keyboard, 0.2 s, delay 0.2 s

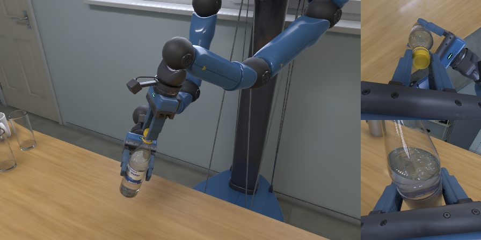R -127 567 624, -1 26 -97, -94 -34 -8, 62. L -80 436 641, -34 94 -3, -33 -8 94, 30. Camera 702, 0 53 85, 100 0 0

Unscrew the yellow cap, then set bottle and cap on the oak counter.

R> a11 f4 s7 i1 l3 x5 L> d21 f17 s5 x30
